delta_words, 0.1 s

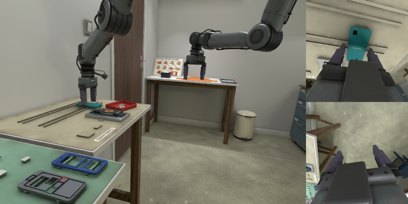R 238 103 1045, 0 100 0, 97 0 25, 94. L -321 232 915, 0 100 0, 27 0 96, 70. Base. Camera 268, 1 24 97, 100 -4 0

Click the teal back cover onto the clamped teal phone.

R right 0 L down 9 tipaway 0 B500500500
